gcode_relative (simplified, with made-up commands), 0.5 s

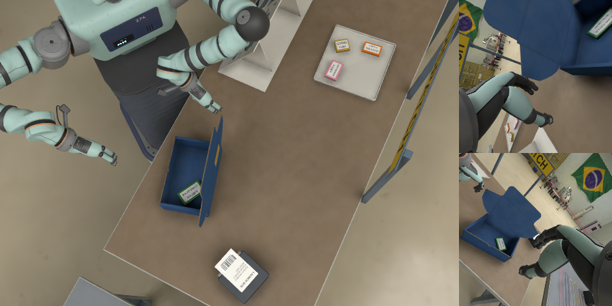R 428 -241 1114, 11 9 -99, 76 64 14, 50, tips 13 8 104, 17 70 105, 4 71 105. L 362 107 954, -8 24 -97, -94 -35 -1, 57, tips 13 -5 105, 18 -74 106, 3 -75 105. Base. Camera 988 -50 2422, -29 9 -95, 47 88 -6

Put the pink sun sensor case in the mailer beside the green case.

T1 G91 G1 X0.0 Y0.3 Z0.0 A0.0 B0.0 C0.0 S49.9
T2 G91 G1 X8.2 Y114.8 Z6.3 A-0.1 B0.1 C4.4 S59.4
T2 M100 (thumb) 0.1 1.0 0.0
T2 M100 (index) 0.0 -1.6 0.0
